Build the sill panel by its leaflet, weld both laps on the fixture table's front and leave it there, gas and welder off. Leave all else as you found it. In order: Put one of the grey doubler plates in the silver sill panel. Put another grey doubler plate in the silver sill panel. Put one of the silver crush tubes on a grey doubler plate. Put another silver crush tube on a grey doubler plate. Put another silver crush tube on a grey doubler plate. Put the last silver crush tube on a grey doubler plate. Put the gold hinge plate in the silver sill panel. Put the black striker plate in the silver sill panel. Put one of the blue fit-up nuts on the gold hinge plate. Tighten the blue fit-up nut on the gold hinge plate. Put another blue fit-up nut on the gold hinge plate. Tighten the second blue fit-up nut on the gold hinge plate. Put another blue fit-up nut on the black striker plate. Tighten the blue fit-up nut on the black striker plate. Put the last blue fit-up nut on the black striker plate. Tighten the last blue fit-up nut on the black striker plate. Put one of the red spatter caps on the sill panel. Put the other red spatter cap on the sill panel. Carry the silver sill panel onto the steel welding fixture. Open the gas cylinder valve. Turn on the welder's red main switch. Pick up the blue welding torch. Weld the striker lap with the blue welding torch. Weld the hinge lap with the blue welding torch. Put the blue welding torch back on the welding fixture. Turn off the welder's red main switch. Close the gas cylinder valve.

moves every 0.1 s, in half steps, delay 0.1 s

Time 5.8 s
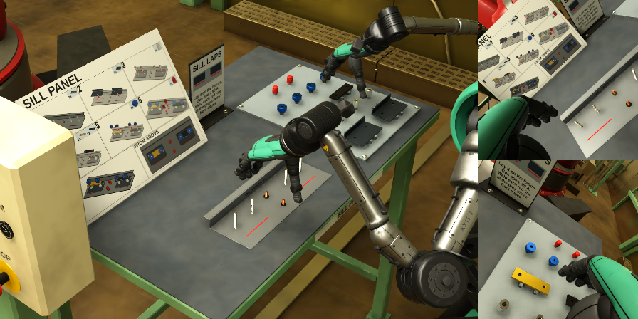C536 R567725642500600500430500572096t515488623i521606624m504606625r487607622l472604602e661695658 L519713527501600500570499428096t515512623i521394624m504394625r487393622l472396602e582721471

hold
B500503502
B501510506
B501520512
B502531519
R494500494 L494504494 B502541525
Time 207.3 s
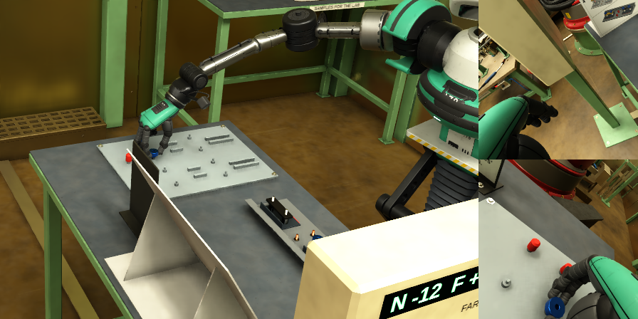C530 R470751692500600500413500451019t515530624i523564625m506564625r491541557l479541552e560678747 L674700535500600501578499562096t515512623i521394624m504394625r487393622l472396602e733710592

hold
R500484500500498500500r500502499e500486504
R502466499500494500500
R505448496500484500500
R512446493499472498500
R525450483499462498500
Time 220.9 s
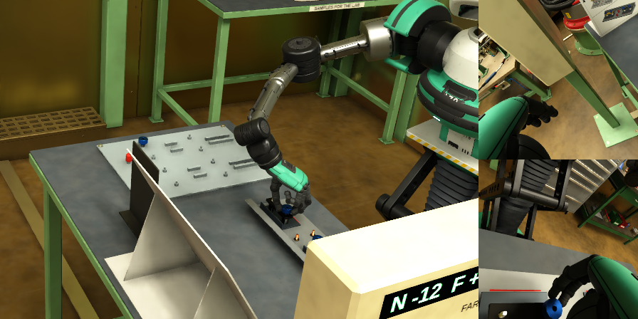C530 R554746631501600499600499497021t515528624i524565625m506562624r490541566l479539559e558682704 L674700535500600501578499562096t515512623i521394624m504394625r487393622l472396602e733710592

R501500502503588501500r500500497l501501497e487498586
R501500502501606502500i500495499m500495499r500500497l501501497
R503500503500612500500r500500497
R503500503500608500500r500500497l500500498e499482598
R503500501500600500500r500500497l500500498
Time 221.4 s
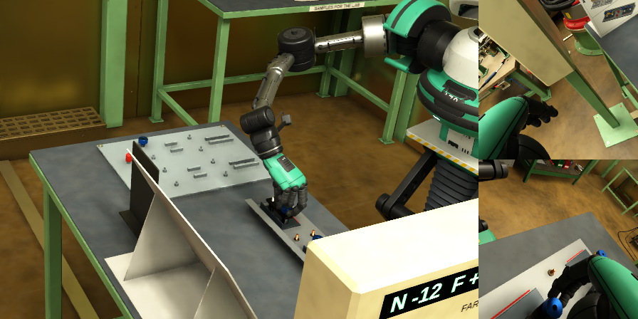C530 R554746632499600501574501433017t514530624i524563625m506561624r490540561l479540555e556681723 L674700535500600501578499562096t515512623i521394624m504394625r487393622l472396602e733710592

R503500501500594500500t504514497l500500498
R503500501498590501500r499501498l500501498
R504500500498586501500
R504500500498584501500t504511497i499496499r500501498l500501499
R504502500500586500500t505509497i499497499m500496498r500501499l500501499
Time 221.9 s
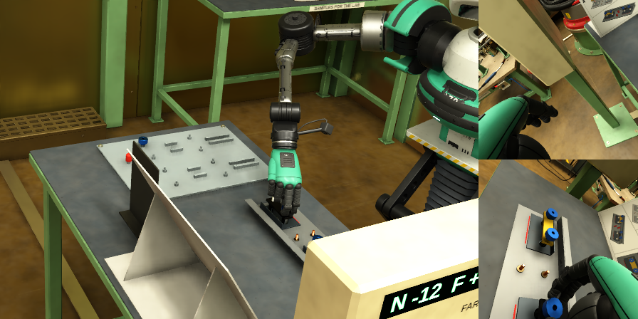C530 R554746632500600501504501400017t514530624i524563625m506561625r490541557l479541552e556676737 L674700535500600501578499562096t515512623i521394624m504394625r487393622l472396602e733710592

R504500498498590501500t505508498i499498499m500497499
R506500498498598501500t504507498r500502499
R505500496498608501500t503511497i499496499m499496498
R503500497498612501500t503513496i499494498m499494497
R503500497498614501500t503514496
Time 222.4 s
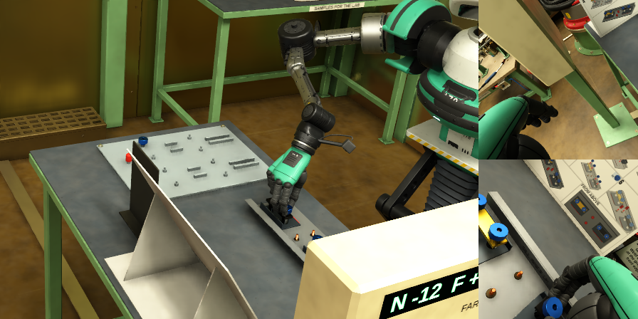C530 R554746632501600501431501428018t515530624i523564625m506561624r490543556l478542551e557683733 L674700535500600501578499562096t515512623i521394624m504394625r487393622l472396602e733710592

R502498495501614502500t504514496m500494498e510538402
R502498495501612502500
R502498495501592502500
R500498496501568502500
R500498496501540502500
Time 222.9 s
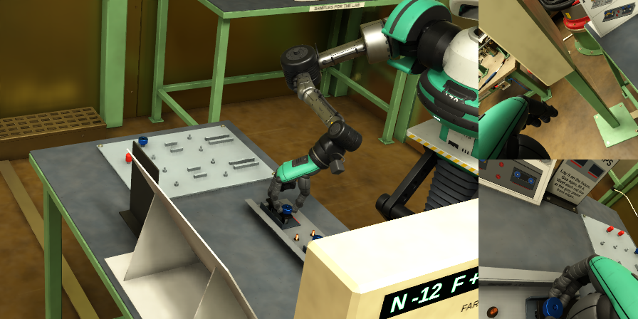C530 R554746632501600500401501512017t515530624i523564624m506561624r490543556l478542551e560692712 L674700535500600501578499562096t515512623i521394624m504394625r487393622l472396602e733710592

hold
hold
R498498496498480501500t503511497i499495499m500495498e491486515
R498498496498454501500t501505499i500498500m500498499
R498498496498424501500t500499500i501500500m500501500
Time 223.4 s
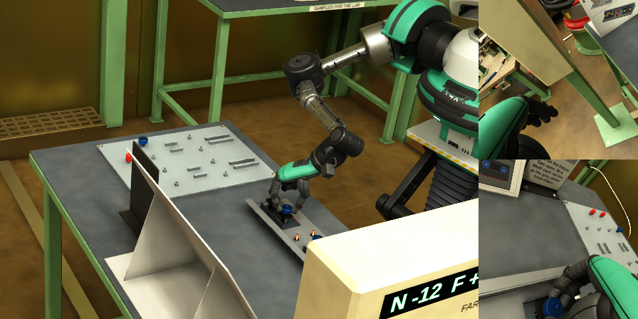C530 R554746632501600501403500525017t515530624i523564625m506561624r490543556l478542551e561694709 L674700535500600501578499562096t515512623i521394624m504394625r487393622l472396602e733710592

R498500496498402501500i500501500
R498500496498390501500t500498500i500502500m500502500e484460594
R501498497497388499500t500498500i500503500m500502500
R502498499497388499500t500498500m500502500
R501498502497390499500i500500499m500502500
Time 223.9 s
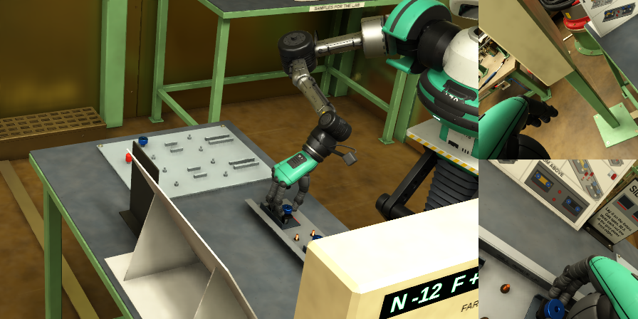C530 R554746631500600501415501447023t515527624i524566625m506564625r490543556l478542551e557685727 L674700535500600501578499562096t515512623i521394624m504394625r487393622l472396602e733710593

R499500503497398499500i500499500m500501500e497458545
R498500501499408498500
R498498501499414498500
R498498501499418498500t500499500i500501500m500502500r500499502l500499501
R497498499497420499500m501503500r500498506l500498505
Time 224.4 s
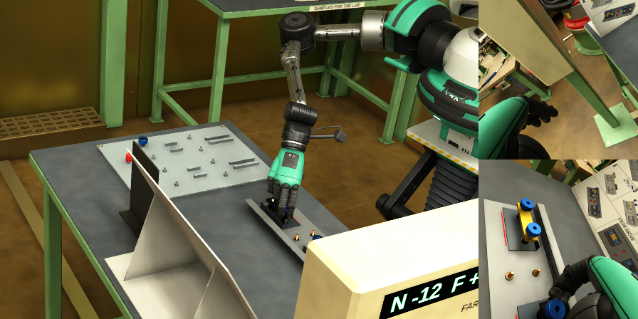C530 R554747632500600501485501401025t515526624i524566625m506566625r490543556l478542551e557677737 L674700535500600501578499562096t515512623i521394624m504394625r487393622l472396602e733710593

R499500498497418499500i500502500r500498504l500499504
R500498500499412498500r500497504l501499506
R502498499499404498500r500498504e495516441
R502498499499396498500l501499504
R502500499500392500500t500504500i500498500m500497500r500501503l500500502
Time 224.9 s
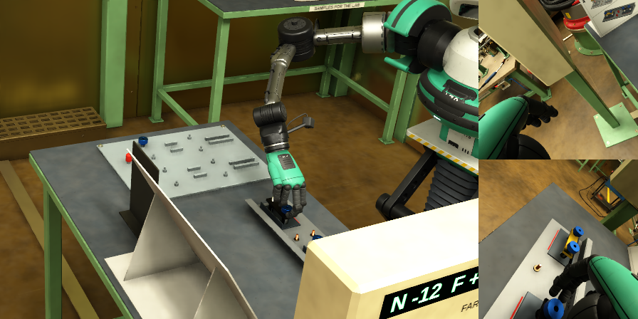C530 R554746632500600500555500417028t515525624i524568625m506569625r490539563l479539558e556679729 L674700535500600501578499562096t515512623i521394624m504394625r487393622l472396602e733710592

R502500499500388500500t500505500i500497500m500496500e508508392
R500500500500394500500i500497500m500496500
R500498500502416499500t500499500i500496501m500496501
R503500501503450501500
R503500501503498501500t500505499i500501500m500500499
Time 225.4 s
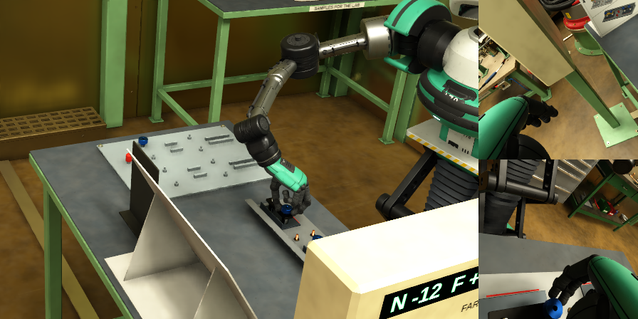C530 R554746632501600499599499489023t516527625i524565625m506564625r490540566l479539560e558681706 L674700535500600501578499562096t515512623i521394624m504394625r487393622l472396602e733710592

R499500503503542503500t500511497i499499498m500499498r500500498l500500498e491496539
R499500503503578501500t501516496i499497498m500497498r500500497l501500497
R501500502500600500500t502515496i499496499m500496499
R503498503500610500500r500500497l501501497e492492608
R503498503500612500500i500495499m499496499r500500497
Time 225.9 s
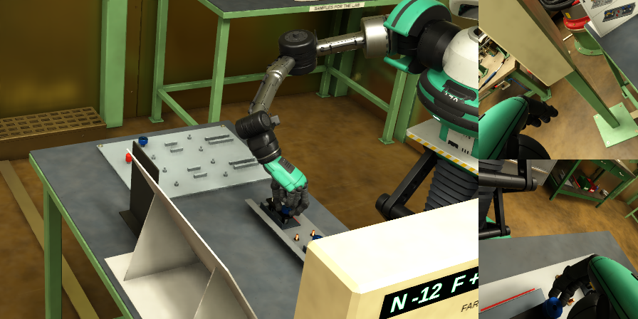C530 R554747631500600500589500453018t514530624i523564625m507562624r491540563l479539557e556681716 L674700535500600501578499562096t515512623i521394624m504394625r487393622l472396602e733710592

R503498501500604500500l500500498
R503500501500598500500t504513497r499500497l500500498e502472565
R504500500498590501500m500495498l500500498
R504500500498586501500
R506500499498582501500r500501498l500501498e505502522
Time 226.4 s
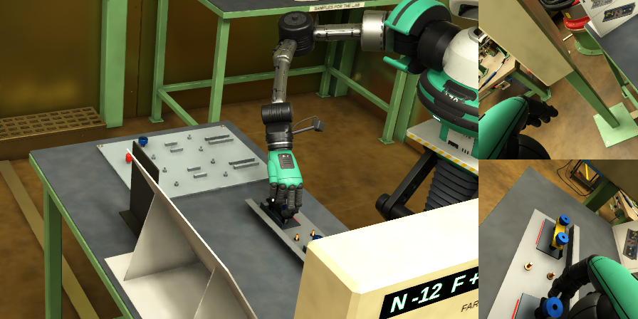C530 R553746632500600501514501401018t513530624i524564625m506562624r490540558l479540553e556675736 L674700535500600501578499562096t515512623i521394624m504394625r487393622l472396602e733710592

R506500499500582500500
R506500498500584500500
R505498496498592501500r500502499l500501499
R505498496498602501500
R503498497498610501500e499536437
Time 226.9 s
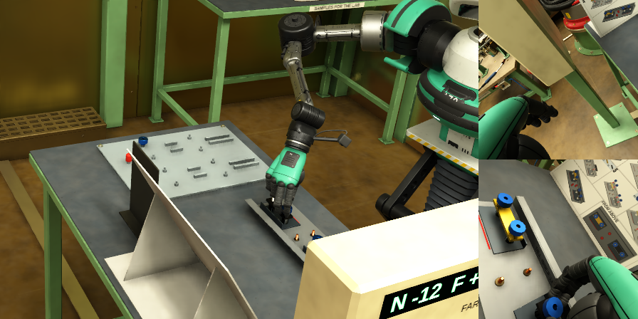C530 R554746632501600501451501413018t513530624i524564625m506562624r490541557l478541551e557679736 L674700535500600501578499562096t515512623i521394624m504394625r487393622l472396602e733710592

R502498495499612503500
R502498495501612502500
R502498495501612502500e515536398
R502498495501602502500
R502498495501578502500
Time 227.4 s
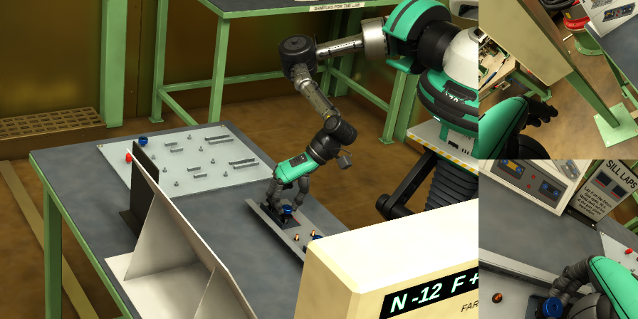C530 R554747632501600500401501489018t513530624i524564625m506562624r490543556l478542551e558688718 L674700535500600501578499562096t515512623i521394624m504394625r487393622l472396602e733710592

R500498496501550502500
R500498496501524502500t505513496i499495498
hold
hold
hold
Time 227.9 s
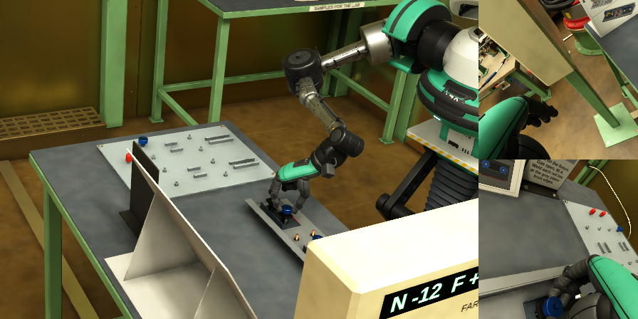C530 R554747632500600500404500528017t514531624i524564625m506562624r490543556l478542551e561692708 L674700535500600501578499562096t515512623i521394624m504394625r487393622l472396602e733710593

R498498496498480501500t503507498i499497499m500497499
R498498494498454501500t500501500i500499500m500499500e484480535
R498498494498424501500t500499500i500501500m500501500
R498498496500402500500t499499500i500502500m500502500
R500498500500392500500t500498500i500503500m500502500e486462593
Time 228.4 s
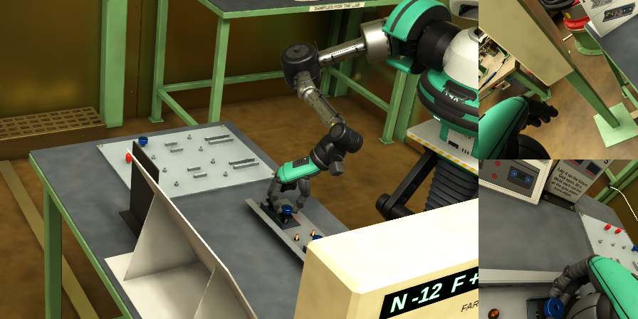C530 R554747631500600500400500492021t514529624i524565625m506564625r490543556l478542551e558687718 L674700535500600501578499562096t515512623i521394624m504394625r487393622l472396602e733710592

R501500502498388501500t500498500i500503500m500502500
R499498503497388499500i500501500
R499500503499390498500i500499500e499462568
R498498501499398498500t500499500m500501500r500499502l500499501
R498500501497408499500t500498500i500500501m500502500r500497503l500500503e496460521
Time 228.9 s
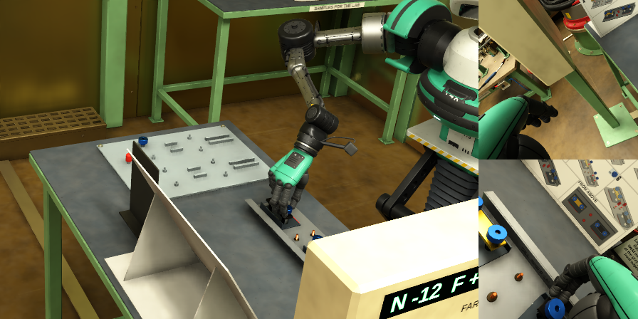C530 R554747632500600501442501419025t514527624i524568625m506567625r490543556l478542551e557680734 L674700535500600501578499562096t515512623i521394624m504394625r487393622l472396602e733710592

R498498501497414499500t501498500r500498506l500499504
R497498499497420499500t501499500i500501500r500499504l501497504
R499500498499422498500i500501500r500500503l501498505
R499500498499420498500r500500502
R500498500499414498500r500500502
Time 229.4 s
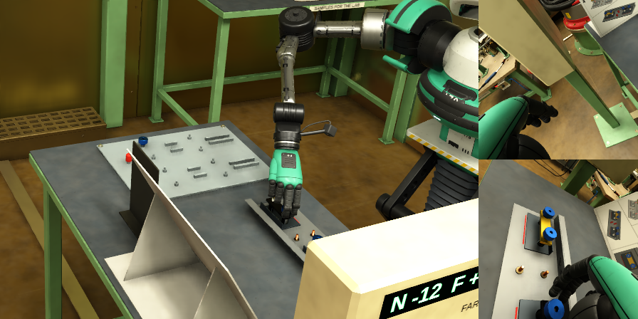C530 R554747632499600501512501401028t515525624i524568625m506569625r490540562l479539557e556674735 L674700535500600501578499562096t515512623i521394624m504394625r487393622l472396602e733710592

R502498499499406498500r500500502l500500501
R502498499499398498500r500500502l500500501
R502500499500392500500t500503500i500496500m501497500r500500502e500516404
R500500500500388500500t500505500i500495500m501496500
R500500500500392500500i500495500m500496500
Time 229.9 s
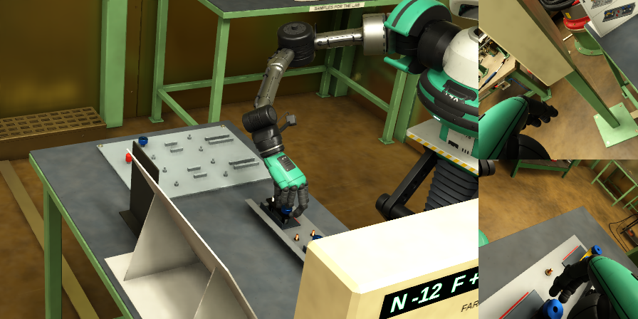C530 R554746632500600500581500441027t515526624i524568626m506568625r490540565l478539559e555679720 L674700535500600501578499562096t515512623i521394624m504394625r487393622l472396602e733710592

R500498500502414499500t500501500i500499500m499500500
R502498499503446501500t500505498i500499499m500499499r500501499l500500499e510492441
R501500502503494501500t501511497i499496498m500497498r500500497l501500497
R501500502503536501500t501512497
R501500502501576502500m500497499r500500497l501501497
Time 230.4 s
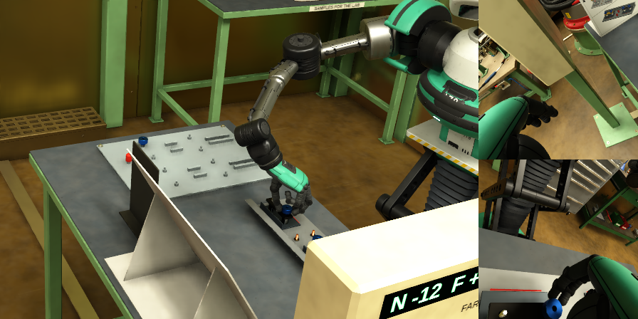C530 R554746631500600499600499495020t515528624i524563625m506564624r490540565l479539558e557679704 L674700535500600501578499562096t515512623i521394624m504394625r487393622l472396602e733710592

R501500502501600502500t502511497i499495499r500500497e486492600
R501500502500612500500t503512497m500498500r500500497l500500498
R503498501500610500500t503512497i499493499m500497500r500500497l500500498
R503500501500604500500m500496499r500500497l500500498
R503500501500596500500t504513497l500501498
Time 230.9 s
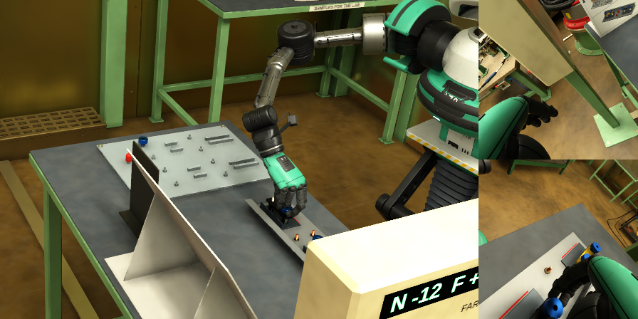C530 R554746632500600501566501425018t514530624i523563625m506562624r491540560l479540554e555678725 L674700535500600501578499562096t515512623i521394624m504394625r487393622l472396602e733710592

R503500501498588501500r500501498l500501498e502470545
R503500501498582501500
R504500500498580501500
R504502500500580500500i499493498r499501499l500501499
R504502498500584500500
